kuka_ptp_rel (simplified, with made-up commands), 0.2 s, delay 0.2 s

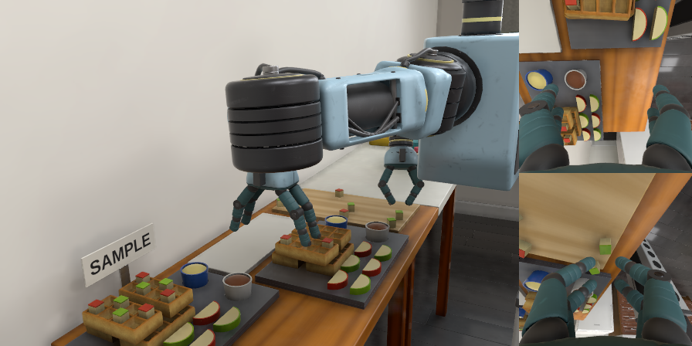R joints 93 92 -122 139 -91 63 19, 254 -230 921, -15 34 -93, -91 -41 0, 26, tips 19 -21 131, 19 21 131, -19 21 131, -19 -21 131. L joints 99 83 -104 143 -93 87 -116, 309 259 1008, 0 1 -100, -100 -6 0, 112, tips 19 71 129, 19 -71 129, -19 -71 128, -19 71 128. Torso joints 758. Base. Camera -127 889 1331, 57 -78 -28, -81 -58 -4

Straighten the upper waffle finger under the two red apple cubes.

R: PTP_REL {A1 0.17, A2 0.25, A3 0.17, A4 0.26, A5 0.12, A6 0.31, A7 0.05}
R: GRIP(25.9)
L: PTP_REL {A1 -1.77, A2 -10.84, A3 -0.75, A4 -3.52, A5 -1.60, A6 -2.65, A7 6.90}
SET_torso({t1 -1.6})
